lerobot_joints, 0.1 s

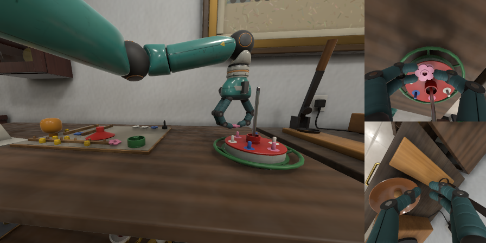R joints 131 66 -100 63 -56 68 134, 694 -243 159, 25 31 -92, 37 85 39, 15, tips 0 -17 145, 12 16 147, -12 16 147. L joints 105 47 -59 84 -94 101 13, 569 103 61, -2 -1 -100, 70 -72 -1, 27, tips 0 23 129, 12 -21 130, -12 -21 130. Torso joints 367. Base. Head 31 10. Camera 173 48 145, 84 51 -17, 52 -85 0
{"right_j1.pos": 130.8, "right_j2.pos": 65.9, "right_j3.pos": -100.5, "right_j4.pos": 63.1, "right_j5.pos": -55.9, "right_j6.pos": 67.9, "right_j7.pos": 134.3, "right_grip.pos": 12, "right_thumb_x.pos": 0.0, "right_thumb_y.pos": -16.9, "right_thumb_z.pos": 145.5, "right_index_x.pos": 11.5, "right_index_y.pos": 15.6, "right_index_z.pos": 147.1, "right_middle_x.pos": -11.5, "right_middle_y.pos": 15.7, "right_middle_z.pos": 146.9, "left_j1.pos": 105.1, "left_j2.pos": 47.1, "left_j3.pos": -59.0, "left_j4.pos": 84.1, "left_j5.pos": -94.4, "left_j6.pos": 100.5, "left_j7.pos": 13.3, "left_grip.pos": 22, "left_thumb_x.pos": 0.0, "left_thumb_y.pos": 23.4, "left_thumb_z.pos": 128.8, "left_index_x.pos": 11.5, "left_index_y.pos": -21.4, "left_index_z.pos": 130.5, "left_middle_x.pos": -11.5, "left_middle_y.pos": -20.7, "left_middle_z.pos": 130.3, "t1.pos": 366.5, "forward.pos": 0.0, "left.pos": 0.0, "turn_left.pos": 0.0, "pan.pos": 31.3, "tilt.pos": 9.9}

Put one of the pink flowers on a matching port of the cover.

{"right_j1.pos": 130.9, "right_j2.pos": 66.0, "right_j3.pos": -100.5, "right_j4.pos": 63.1, "right_j5.pos": -55.9, "right_j6.pos": 67.9, "right_j7.pos": 134.2, "right_grip.pos": 12, "right_thumb_x.pos": 0.0, "right_thumb_y.pos": -16.7, "right_thumb_z.pos": 145.5, "right_index_x.pos": 11.5, "right_index_y.pos": 15.7, "right_index_z.pos": 147.1, "right_middle_x.pos": -11.5, "right_middle_y.pos": 15.8, "right_middle_z.pos": 146.9, "left_j1.pos": 105.4, "left_j2.pos": 45.6, "left_j3.pos": -59.3, "left_j4.pos": 82.9, "left_j5.pos": -94.9, "left_j6.pos": 100.2, "left_j7.pos": 14.0, "left_grip.pos": 19, "left_thumb_x.pos": 0.0, "left_thumb_y.pos": 22.6, "left_thumb_z.pos": 128.4, "left_index_x.pos": 11.5, "left_index_y.pos": -20.6, "left_index_z.pos": 130.2, "left_middle_x.pos": -11.5, "left_middle_y.pos": -19.0, "left_middle_z.pos": 129.7, "t1.pos": 366.5, "forward.pos": 0.2, "left.pos": 0.0, "turn_left.pos": 0.0, "pan.pos": 31.2, "tilt.pos": 9.9}
